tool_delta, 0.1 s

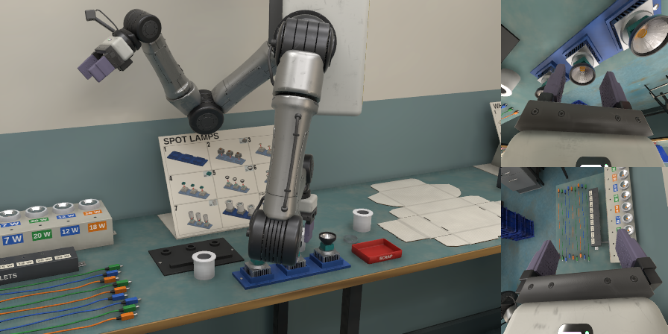R -384 253 1495, -67 60 -43, -48 10 87, 94. L 120 642 1424, 0 100 0, 93 0 -37, 58. Base. Camera 746, 0 31 95, 100 -1 0

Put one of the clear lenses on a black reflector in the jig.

R500500500500500500500 L500500500501500499496 B500500500
